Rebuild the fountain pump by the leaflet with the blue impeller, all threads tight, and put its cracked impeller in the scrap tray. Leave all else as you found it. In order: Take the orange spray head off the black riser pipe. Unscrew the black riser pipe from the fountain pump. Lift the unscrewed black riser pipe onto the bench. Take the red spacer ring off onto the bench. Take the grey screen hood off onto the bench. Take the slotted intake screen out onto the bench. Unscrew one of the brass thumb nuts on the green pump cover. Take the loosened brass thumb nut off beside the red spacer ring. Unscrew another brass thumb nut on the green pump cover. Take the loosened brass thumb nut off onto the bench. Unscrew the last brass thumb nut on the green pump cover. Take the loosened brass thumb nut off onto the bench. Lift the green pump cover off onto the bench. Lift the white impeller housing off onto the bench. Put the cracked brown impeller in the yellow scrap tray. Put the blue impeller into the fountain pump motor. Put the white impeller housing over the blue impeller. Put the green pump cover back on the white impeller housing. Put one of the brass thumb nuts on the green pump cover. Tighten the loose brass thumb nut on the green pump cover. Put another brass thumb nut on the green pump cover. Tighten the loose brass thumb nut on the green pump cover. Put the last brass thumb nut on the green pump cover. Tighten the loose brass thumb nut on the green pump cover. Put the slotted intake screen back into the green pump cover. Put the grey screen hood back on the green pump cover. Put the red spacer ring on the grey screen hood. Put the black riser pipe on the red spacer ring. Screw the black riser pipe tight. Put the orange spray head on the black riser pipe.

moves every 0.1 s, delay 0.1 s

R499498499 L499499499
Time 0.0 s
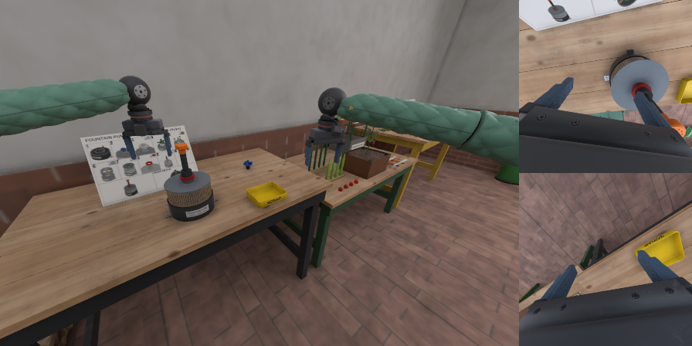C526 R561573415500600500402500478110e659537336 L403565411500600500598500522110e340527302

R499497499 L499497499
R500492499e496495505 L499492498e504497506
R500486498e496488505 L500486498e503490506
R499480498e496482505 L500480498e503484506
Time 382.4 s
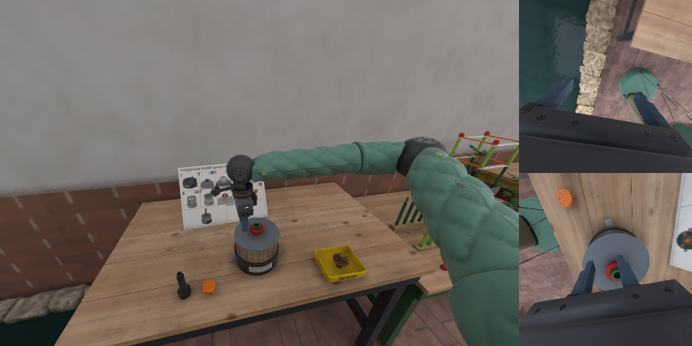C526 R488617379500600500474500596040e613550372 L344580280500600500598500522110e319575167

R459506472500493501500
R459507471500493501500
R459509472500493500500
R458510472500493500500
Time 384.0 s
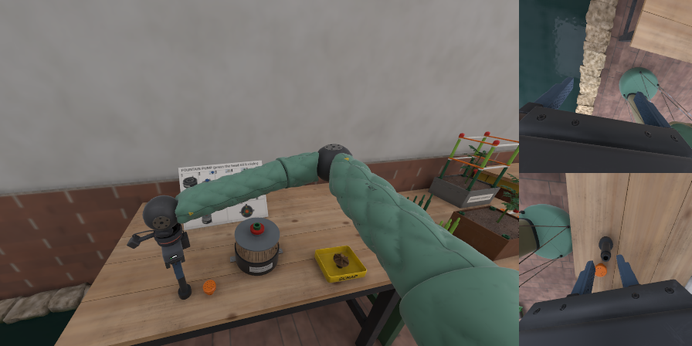C526 R440633348500600499450501587040e560558383 L345580280500600500598500522110e320575168

hold
R501509500
R501519499
R501526499
R501529499e494515500
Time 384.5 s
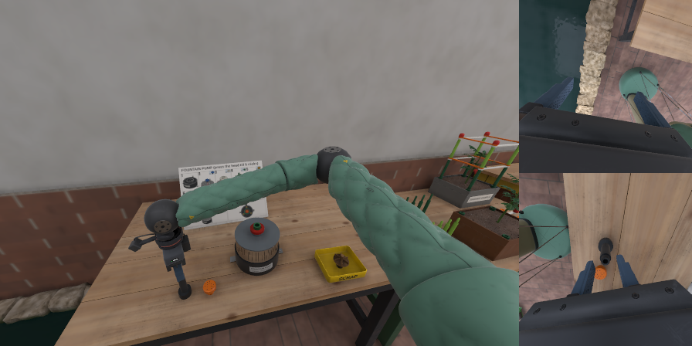C526 R440638348500600499450501587040e560561383 L345580280500600500598500522110e320575168

R501530499e494516500
R501527499
R501522499
R501513500
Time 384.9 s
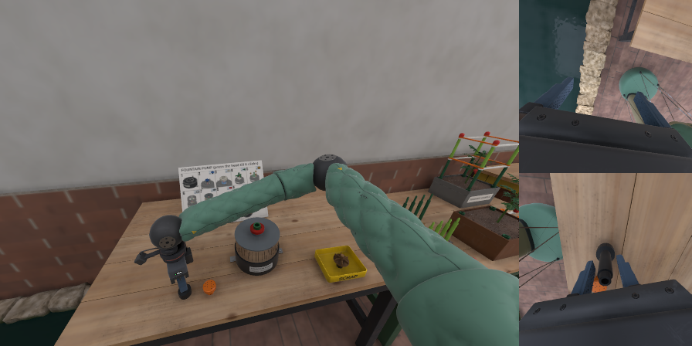C526 R440651348500600499450501587040e558567383 L345580280500600500598500522110e320575168

R501507499
R501502499
hold
hold
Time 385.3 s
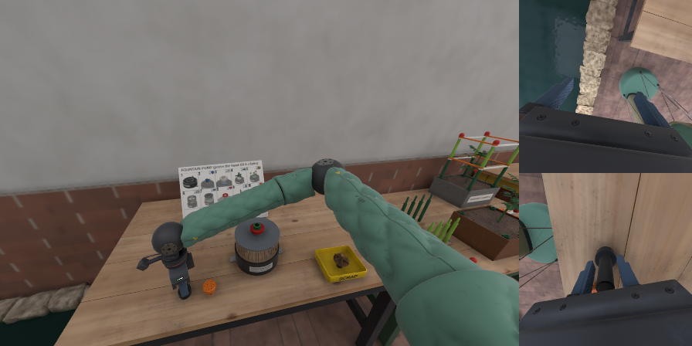C526 R440655348500600499450501587040e558570383 L345580280500600500598500522110e320575168

R501499499
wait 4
R501499499500500500460
hold
hold
hold
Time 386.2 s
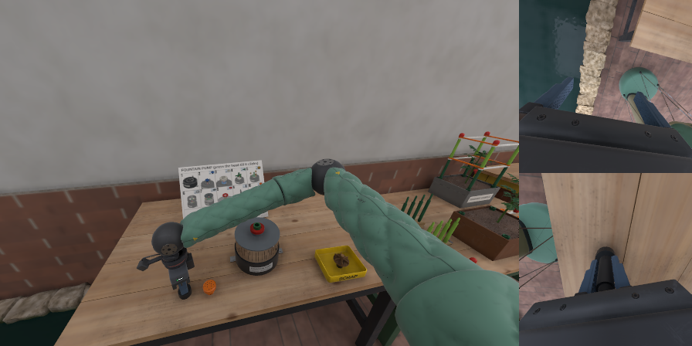C526 R440656348500600499450501587021e558570383 L345580280500600500598500522110e320575168

R501492499
R501479499
R503466501500499500500
R508455504500497500500
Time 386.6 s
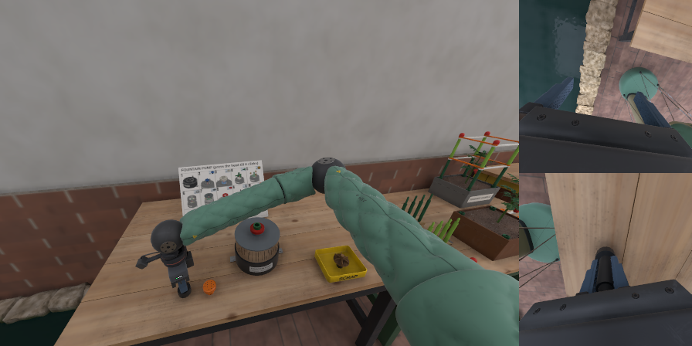C526 R440652347500600499450501587021e558568383 L345580280500600500598500522110e320575168

R515453507500496500500
R521455512500495500500
R526459515500494500500e528478498
R530460518500494500500e531476496
